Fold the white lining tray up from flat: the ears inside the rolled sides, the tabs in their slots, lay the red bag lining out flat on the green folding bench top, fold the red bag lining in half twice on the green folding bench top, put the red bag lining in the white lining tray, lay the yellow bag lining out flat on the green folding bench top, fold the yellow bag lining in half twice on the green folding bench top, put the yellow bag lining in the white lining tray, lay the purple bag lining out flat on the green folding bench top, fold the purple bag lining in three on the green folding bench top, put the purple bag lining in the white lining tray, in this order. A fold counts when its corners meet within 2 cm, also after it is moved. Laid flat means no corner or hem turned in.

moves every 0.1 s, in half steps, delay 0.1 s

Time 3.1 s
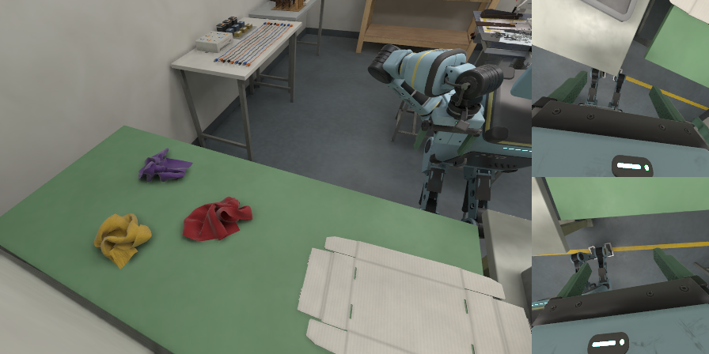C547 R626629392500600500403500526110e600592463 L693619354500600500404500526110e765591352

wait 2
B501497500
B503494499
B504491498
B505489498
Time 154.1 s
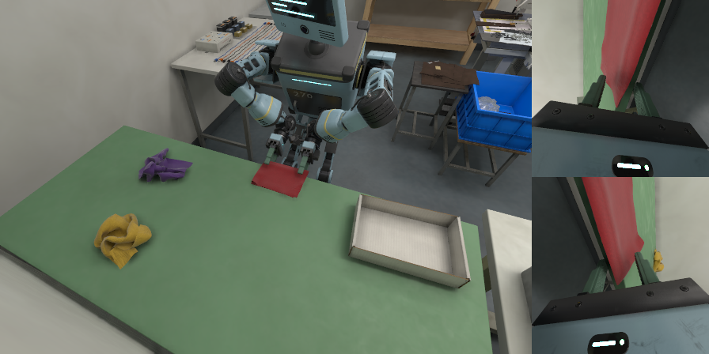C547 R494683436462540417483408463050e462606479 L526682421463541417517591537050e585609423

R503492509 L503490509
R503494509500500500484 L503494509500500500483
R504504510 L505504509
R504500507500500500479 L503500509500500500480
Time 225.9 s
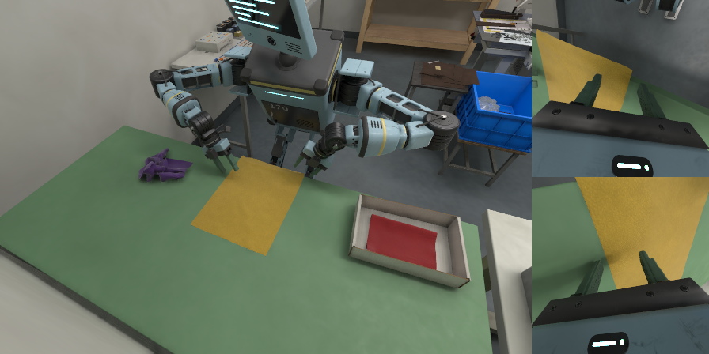C547 R459675430543586472579449466064e386618504 L529674422454587520580550466064e632622410

R532500613498496472500e478526608 L519498512512502524500
R529498607497496473500e486518610 L517496509512502524500
R523502588499496479500 L515500508509502519500
R518500563499496484500 L511498503505500514500
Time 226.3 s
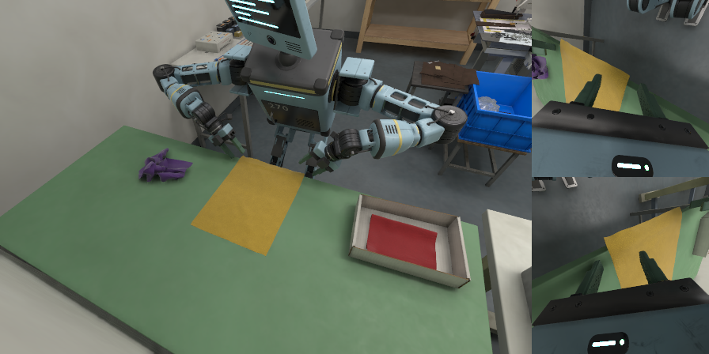C547 R464675453559576471569434469064e382623526 L533673424441576527569565469064e642624419

R510498531500498492500 L504500502503500509500
R504500510
hold
L500500500
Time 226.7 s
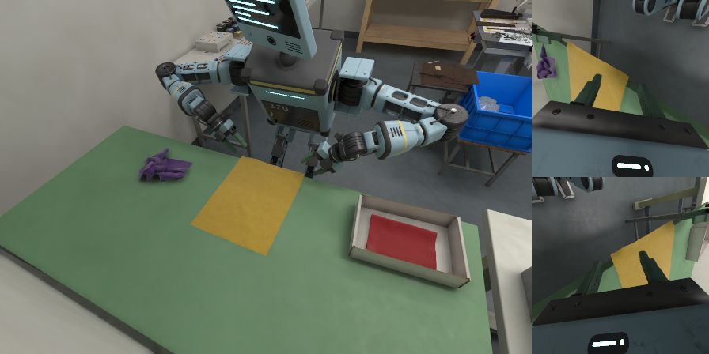C547 R466675457562573472567432470064e382623530 L534673424438573528567568470064e644624421

hold
hold
R497502500
hold
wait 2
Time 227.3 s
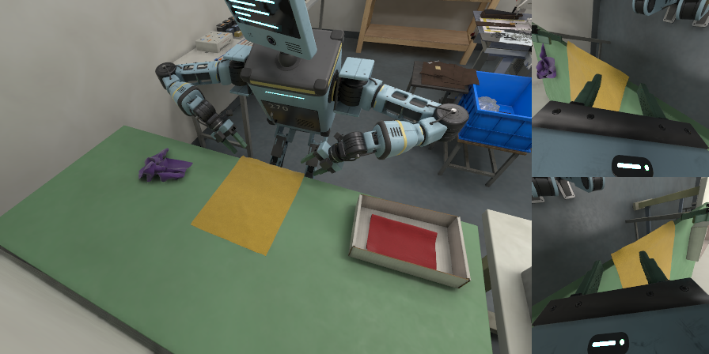C547 R466675457562573472567432470064e382623530 L534673424438573528567568470064e644624421

R501512499499500499500 L499512501501500501500
R504526496 L496526501
R512540492499500496500 L491540503503500503500
R517548489499500496500 L484548504501500504500
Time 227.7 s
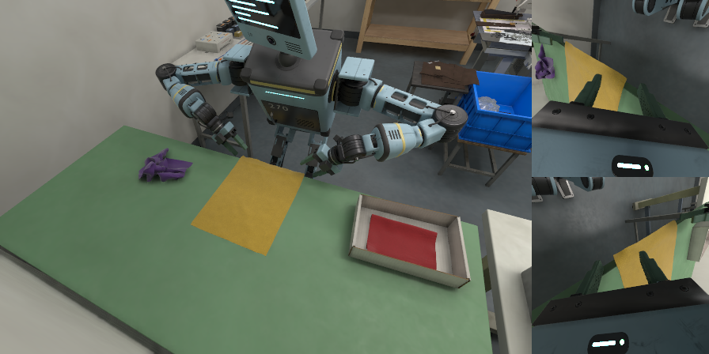C547 R467680456563572471566431470064e382626529 L533678425437572529566569471064e643626420

R525540482 L473540506
R530524477499500499490e503512451 L466524508500500503490
R527506482e503502459 L469506508
R519492491500500500483 L479492509500500500480
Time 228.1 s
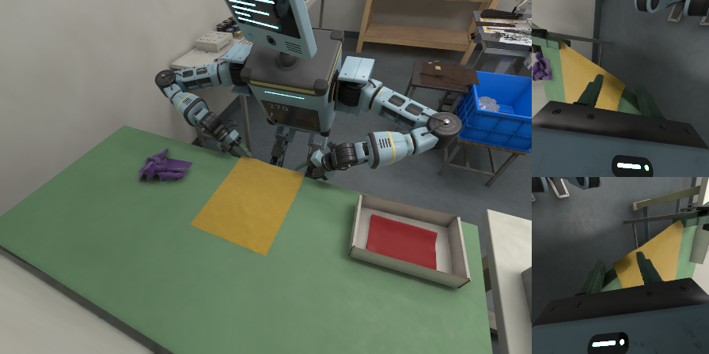C547 R472686452564571471565429471054e383628522 L527684426436571529564571471054e639629416

R511484497 L490484507
R503484503500500500481 L500484503500498500481
R496488504 L507488499
R493492501500500500476 L507492496500500500475
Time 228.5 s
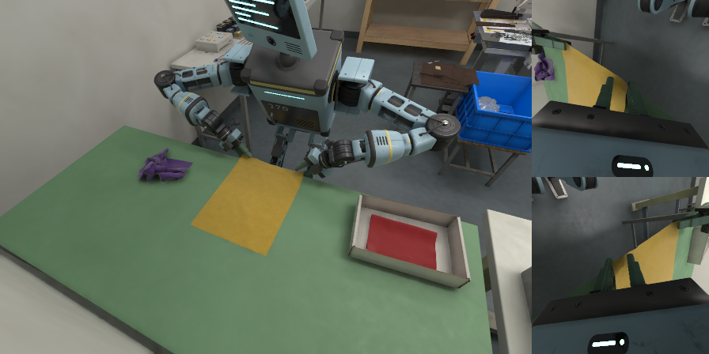C547 R473682452564571471565429471022e383627519 L526681427435571529565571471021e638628415

R490496501 L506496495
R490500501 L506500492
R489502500 L506500492
R490504498 L507502493
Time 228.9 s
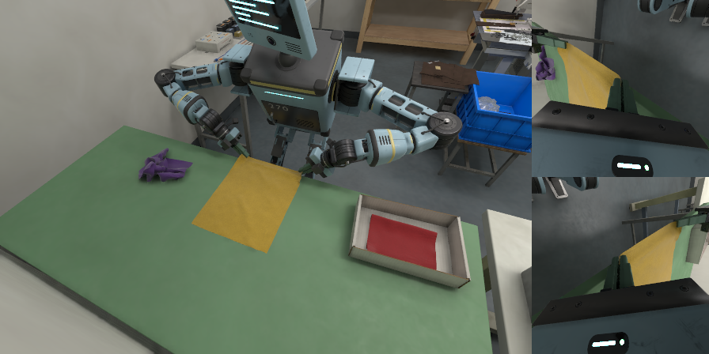C547 R472682452565570471564429471002e383627521 L527680426435570529564571471002e638628416

R492504500
hold
hold
R492490494509512489500 L499486490514490500500
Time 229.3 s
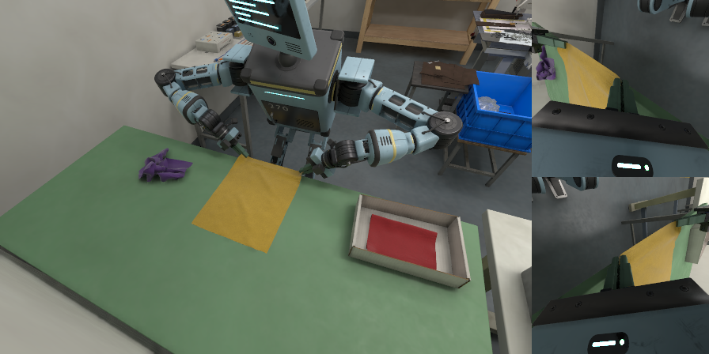C547 R472682452565570471564429472002e383627521 L527680426435570529564571471002e639628416

R492472486518524475500 L493470484530478502500
R488450473532534458500 L487448471551464504500e505486506
R481430460543542446500 L480432458569454503500
R475418444550546436500 L473422443582452502500
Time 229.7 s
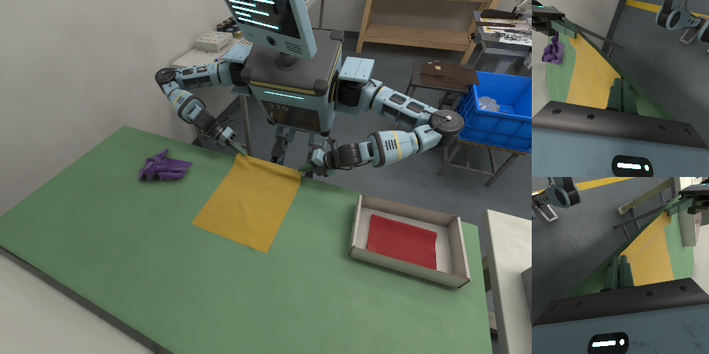C547 R470672446576557469534424444002e383627524 L524670420426557535564576512002e640626417

R471416437554546435500 L471420434583456501500
R468418431556540437500e500498483 L470420427582460500500
R467422427555534442500e501504475 L468424426579466497500
R464428424552528448500e505518462 L465428423574472494500
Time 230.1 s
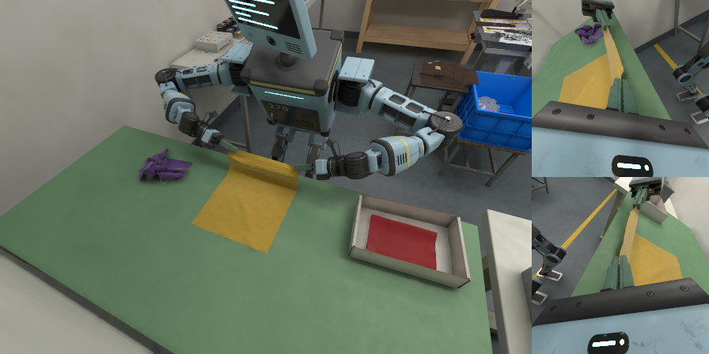C547 R463655432586534463483451415002e383627521 L518654406415534540553549569002e636627413

R463434420554522452500e507526455 L463434417571478491500e458518468
R461444418555520456500e510528447 L461444415568480488500e449532466
R463456417558520459500e513528444 L463458414570480484500e444532467
R461482415568522464500e517526440 L461482415572478471500e439528467
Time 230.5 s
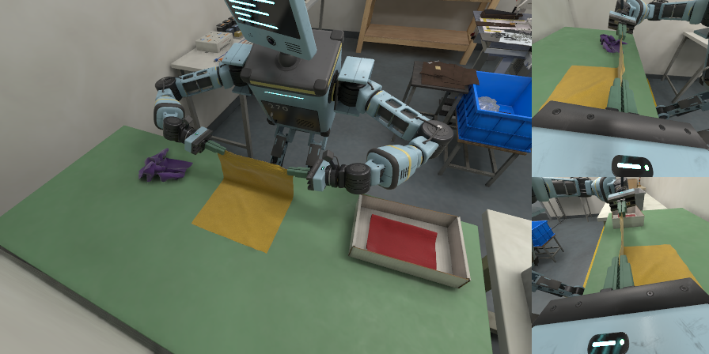C547 R456644417589522461462492408002e384632513 L511642390412522541544509589002e628630407

R461510415579524473500e522526433 L461512415573476458500e432528468
R460530414587526478500e526516429 L461534415572474448500e426524468
R463544417588528483500e528492424 L463544417569472445500e422502467
R464554421588530491500e529470423 L466554420564468440500
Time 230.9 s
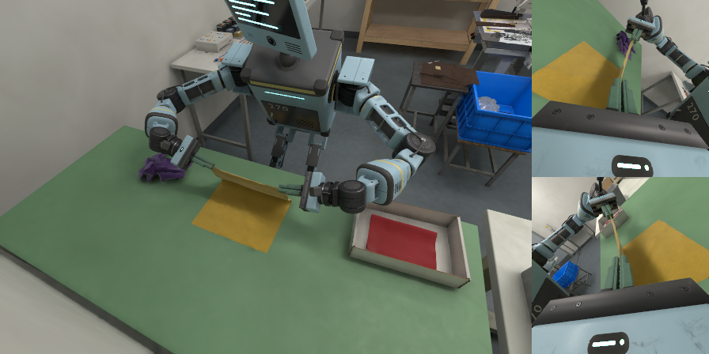C547 R448647398587528460451550429002e389637499 L503645372412528539522450584002e613635400

R465560425584532498500e533460422 L468560426557468438500
R468568434575532501500e539472425 L472570433548468443500
R472574441562530502500e543484432 L476574440538470450500
R476576448552528503500e547494436 L479574446529472458500
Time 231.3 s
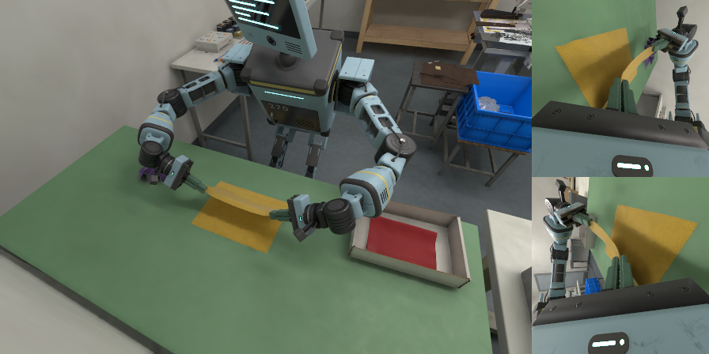C547 R441660383579549464442579479002e396631482 L496659357420549536477421557002e595631394

R477572455542526504500e547500439 L482572451525474465500
R483558464532520502500 L487560463519480474500
R488540476523514503500 L491540476512486481500
R492520488513508502500 L496518487506492489500
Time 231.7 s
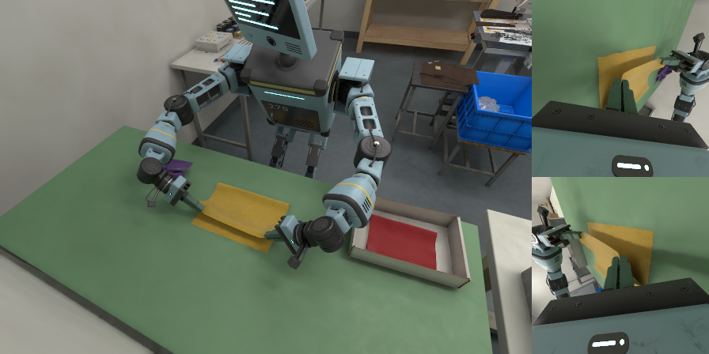C547 R437674374573560467440579512002e407631469 L492673348427560533452421537002e577631393

L500506494
R499500501500500500500
hold
hold
R492506494506506503500 L496506496502492496500
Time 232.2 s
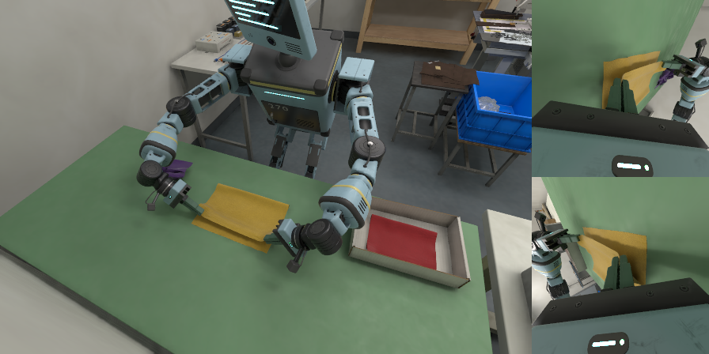C547 R437676373572561467440578516002e410631467 L492674347428562533448422535002e573631393

R486514488510512505500 L489514494505484490500
R485516487513514505500 L487516493505482487500
R485516487513514505500 L487514493503482489500
R490510493508510503500 L493508496502488493500
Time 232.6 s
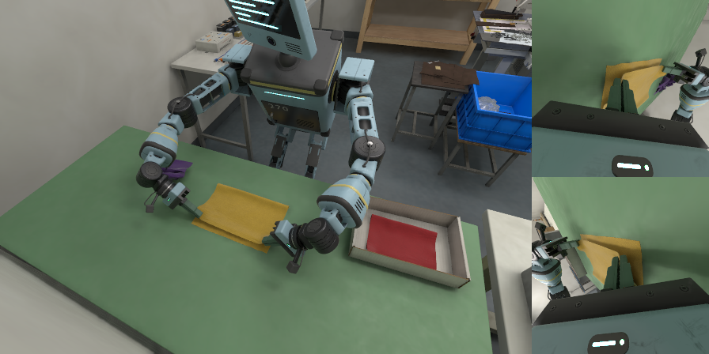C547 R434678371568566466440576526002e413631464 L489677346429565527440424527002e573631393

hold
L501500499
hold
R499500499
